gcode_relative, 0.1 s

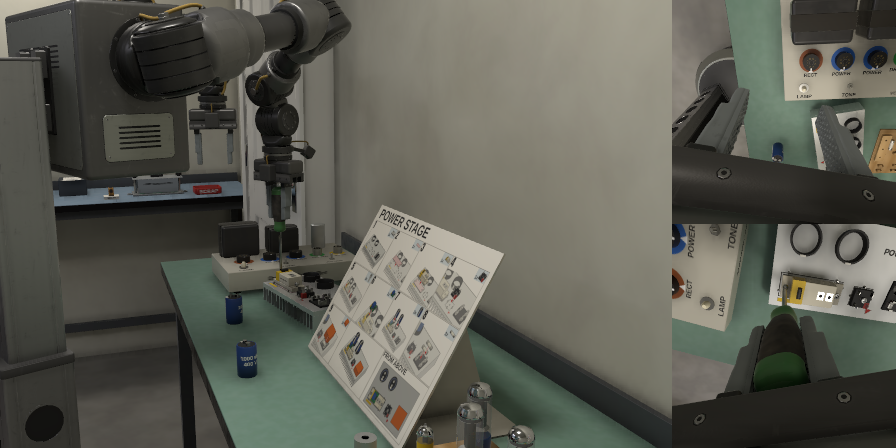R 471 54 203, 0 0 -100, 20 -98 0, 29. L 438 271 311, 0 0 -100, 82 -57 0, 60. Base. Camera -441 -1248 490, 63 76 -19, 77 -64 -1

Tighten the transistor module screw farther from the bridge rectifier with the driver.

T1 G91 G1 X0.5 Y-0.5 Z-0.2 A0.1 B-0.4 C12.2 S0.3
